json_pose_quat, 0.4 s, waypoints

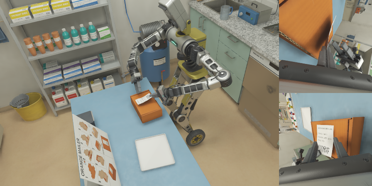R 497 186 127, 13 77 -63, 14 -64 -75, 44. L 432 260 110, 64 -64 -43, 30 -31 90, 0. Base. Camera 824 1340 1165, -21 -72 -66, -92 37 -11
{"right": {"position": [0.497, 0.186, 0.127], "rotation": [0.422, -0.901, -0.038, -0.091], "gripper": 0.044}, "left": {"position": [0.432, 0.260, 0.110], "rotation": [0.493, 0.783, 0.321, 0.203], "gripper": 0.000}, "base": [0.000, 0.000, 0.000]}

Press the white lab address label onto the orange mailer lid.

{"right": {"position": [0.505, 0.223, 0.107], "rotation": [0.426, -0.898, -0.043, -0.102]}, "left": {"position": [0.432, 0.260, 0.102]}}
